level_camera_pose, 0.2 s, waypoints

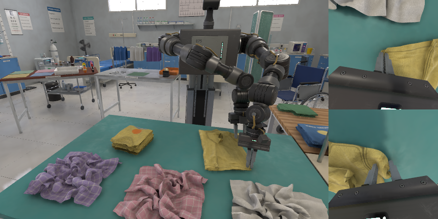R 390 477 825, 6 98 -18, 100 -7 -5, 32. L 344 481 603, -9 97 -23, -93 0 37, 2. Base. Camera 1277, 0 37 93, 100 0 0
R598619456506598482600493495032 L586620401491597477407500537002 B500500500

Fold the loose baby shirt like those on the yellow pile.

R597620456506598482600493495022 L586621401491597477407500537000
